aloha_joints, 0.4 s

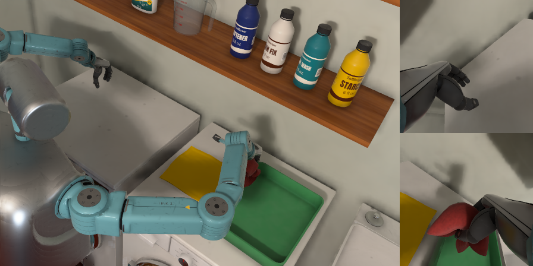R joints 101 58 -90 84 64 -62 45, 636 -400 995, 4 -1 -100, 97 -22 5, 13, tips 15 19 125, 21 47 125, 4 47 126. L joints 119 47 -121 86 74 -50 56, 641 317 976, 1 0 -100, -99 -14 -1, 46, tips 15 -17 125, 21 -77 125, 4 -78 125. Torso joints 270. Base. Camera -302 -706 1982, 65 36 -67, 58 -80 14
[2.080, 0.816, -2.111, 1.493, 1.298, -0.872, 0.974, 0.48, 0.015, -0.017, 0.125, 0.021, -0.077, 0.125, 0.004, -0.078, 0.125, 1.761, 1.020, -1.567, 1.464, 1.120, -1.077, 0.782, 0.13, 0.015, 0.019, 0.125, 0.021, 0.047, 0.125, 0.004, 0.047, 0.126, 0.270, 0.000, 0.000, 0.000]

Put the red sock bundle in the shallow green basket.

[2.081, 0.816, -2.111, 1.493, 1.299, -0.873, 0.972, 0.48, 0.015, -0.016, 0.125, 0.021, -0.077, 0.125, 0.004, -0.078, 0.125, 1.685, 0.960, -1.544, 1.067, 1.245, -0.915, 0.490, 0.11, 0.015, 0.021, 0.124, 0.021, 0.046, 0.124, 0.004, 0.046, 0.125, 0.270, 0.000, 0.000, 0.000]
